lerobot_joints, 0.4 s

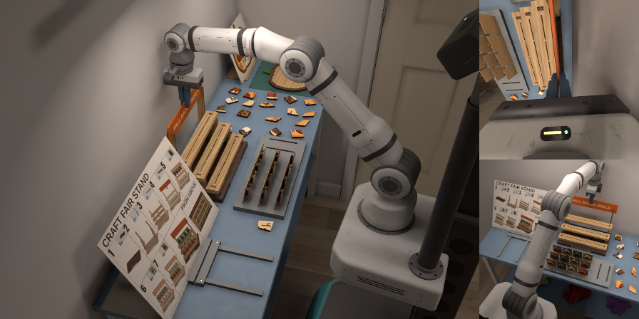R joints 3 41 59 -1 80 -101, 721 -41 1035, 0 -1 -100, 99 13 0, 3. Torso joints 440. Camera 1 1181 2010, 31 -69 -65, -92 -40 -1
{"j1.pos": 3.4, "j2.pos": 41.2, "j3.pos": 59.0, "j4.pos": -0.6, "j5.pos": 80.0, "j6.pos": -100.8, "grip.pos": 3, "t1.pos": 440.0}

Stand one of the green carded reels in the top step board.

{"j1.pos": 3.4, "j2.pos": 41.3, "j3.pos": 58.9, "j4.pos": -0.6, "j5.pos": 80.0, "j6.pos": -100.8, "grip.pos": 18, "t1.pos": 439.9}
